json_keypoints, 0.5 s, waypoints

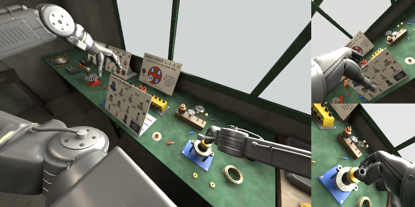R 451 7 196, 0 0 -100, 96 27 0, 16, tips 13 26 104, 21 54 105, 5 56 105, -9 36 47, -18 35 43. L 314 475 449, 0 0 -100, -100 0 0, 81, tips 13 10 103, 18 -89 104, 3 -90 105, -11 -90 102, -24 -88 86. Base. Camera 116 54 664, 55 45 -70, 64 -77 0
{"right": {"points": [451.2, 6.9, 315.9, 433.9, 1.7, 195.9, 469.0, 11.4, 196.0], "thumb": [12.6, 25.7, 103.6], "index": [20.7, 53.7, 104.7], "middle": [5.5, 55.8, 104.8], "ring": [-8.9, 35.6, 46.9], "little": [-18.5, 35.4, 42.7]}, "left": {"points": [313.9, 474.8, 569.3, 263.3, 474.7, 449.4, 363.9, 474.7, 449.1], "thumb": [12.6, 10.4, 103.3], "index": [17.7, -89.1, 104.2], "middle": [3.3, -89.6, 105.2], "ring": [-10.6, -90.1, 102.1], "little": [-23.7, -87.9, 85.7]}, "base": [0.0, 0.0, 0.000]}

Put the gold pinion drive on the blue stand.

{"right": {"points": [446.7, 6.9, 288.2, 438.9, 4.2, 168.0, 459.3, 9.8, 168.4], "thumb": [15.1, 51.6, 91.7], "index": [18.1, 41.1, 99.9], "middle": [4.5, 42.1, 98.5], "ring": [-8.6, 35.3, 47.0], "little": [-18.0, 35.0, 42.8]}, "left": {"points": [313.7, 475.2, 569.2, 263.1, 475.1, 449.3, 363.7, 475.2, 449.1]}, "base": [-0.1, 0.2, 0.000]}
